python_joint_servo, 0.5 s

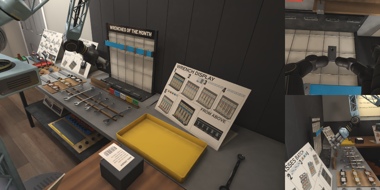R joints 38 48 48 141 -151 59 50, 666 1 1041, 76 -11 -64, 14 99 0, 14, tips 0 -21 158, 30 100 174, 0 16 160, -30 100 174. Torso joints 652. Camera -171 -827 1437, 75 46 -48, 53 -84 3
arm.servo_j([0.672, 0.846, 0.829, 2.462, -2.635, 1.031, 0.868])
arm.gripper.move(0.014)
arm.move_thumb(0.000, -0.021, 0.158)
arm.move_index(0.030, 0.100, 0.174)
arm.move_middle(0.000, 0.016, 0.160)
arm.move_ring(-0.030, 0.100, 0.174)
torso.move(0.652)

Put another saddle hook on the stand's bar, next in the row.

arm.servo_j([0.811, 0.582, 1.004, 2.407, -2.393, 0.755, 0.727])
arm.gripper.move(0.000)
arm.move_thumb(0.000, -0.018, 0.157)
arm.move_index(0.030, 0.104, 0.171)
arm.move_middle(0.000, 0.012, 0.158)
arm.move_ring(-0.030, 0.104, 0.172)
